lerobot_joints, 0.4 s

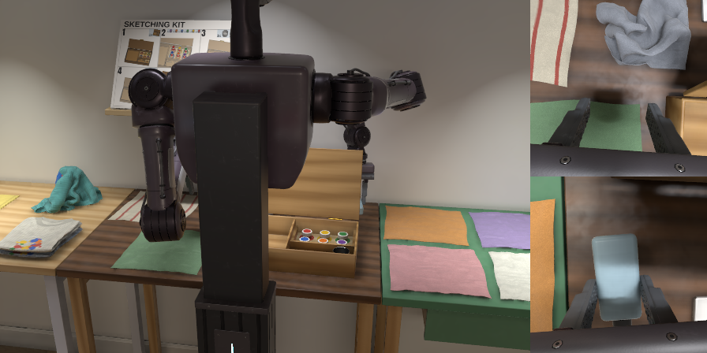R joints 84 31 -112 66 -73 10 -60, 521 -247 82, -17 -2 -99, -11 99 0, 45. L joints -24 -7 6 134 -21 -90 9, 383 216 145, 34 -2 -94, -5 -100 0, 60. Torso joints 819. Base. Camera -1165 -255 814, 92 16 -36, 17 -99 -1
{"right_j1.pos": 83.7, "right_j2.pos": 30.9, "right_j3.pos": -111.9, "right_j4.pos": 66.1, "right_j5.pos": -73.1, "right_j6.pos": 9.9, "right_j7.pos": -60.2, "right_grip.pos": 41, "left_j1.pos": -23.9, "left_j2.pos": -7.2, "left_j3.pos": 5.9, "left_j4.pos": 134.2, "left_j5.pos": -20.8, "left_j6.pos": -89.9, "left_j7.pos": 8.7, "left_grip.pos": 54, "t1.pos": 819.3, "forward.pos": 0.0, "left.pos": 0.0, "turn_left.pos": 0.0}

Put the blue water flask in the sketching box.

{"right_j1.pos": 85.8, "right_j2.pos": 42.2, "right_j3.pos": -111.2, "right_j4.pos": 68.9, "right_j5.pos": -74.0, "right_j6.pos": 11.6, "right_j7.pos": -52.2, "right_grip.pos": 38, "left_j1.pos": -23.9, "left_j2.pos": -7.2, "left_j3.pos": 6.0, "left_j4.pos": 134.1, "left_j5.pos": -20.8, "left_j6.pos": -89.8, "left_j7.pos": 8.7, "left_grip.pos": 54, "t1.pos": 819.9, "forward.pos": 0.0, "left.pos": 0.1, "turn_left.pos": 0.0}
